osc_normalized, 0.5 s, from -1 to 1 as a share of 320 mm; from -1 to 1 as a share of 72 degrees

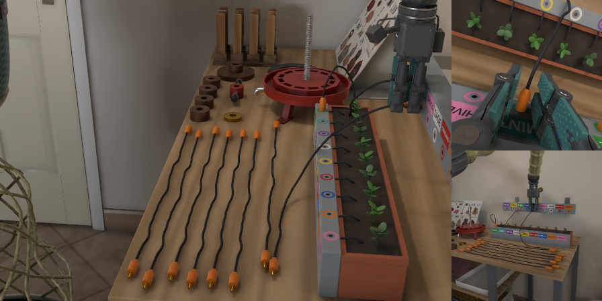R 945 -291 221, -1 0 -100, 23 97 -1, 26. Base. Camera 494 -1295 642, 11 89 -45, 99 -12 0

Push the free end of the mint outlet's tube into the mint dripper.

[-0.245, -0.129, 0.132, -0.001, -0.003, -0.330, 0.38, 0.000, 0.000, 0.000]
